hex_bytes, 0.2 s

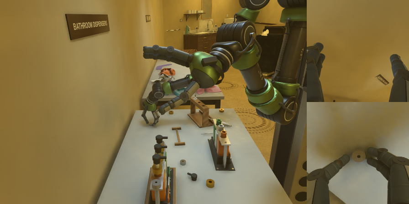R -59 630 1227, 0 100 0, 87 0 -50, 33, tips 0 -24 145, 12 26 146, -12 25 146. L -1 132 469, -98 8 -19, 19 73 -66, 126, tips 0 75 145, 12 -74 147, -12 -74 147. Base. Camera 653, -2 37 93, 100 7 0

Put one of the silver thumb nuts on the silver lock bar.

8027FC80B7FB8037F3C3C800800800800800800800800800800800800800800800000800800800800800800800800800800800800
